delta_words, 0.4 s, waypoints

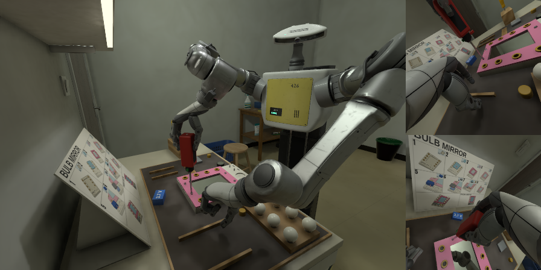R -59 204 551, -1 100 -2, -94 0 34, 36, tips 14 25 134, 25 76 135, 7 77 135, -12 75 131. L 17 377 432, -21 97 15, 79 26 -55, 27, tips 14 -21 134, 16 -81 135, 7 -47 80, -11 -43 71. Base. Camera 426, -1 29 96, 100 5 0

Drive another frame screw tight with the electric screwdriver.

R down 9 tipaway 0 close 15t503542483i497475492m499486496r501495499 L down 1 close 1t500500500i500500500m499500500r500500501 B500500500
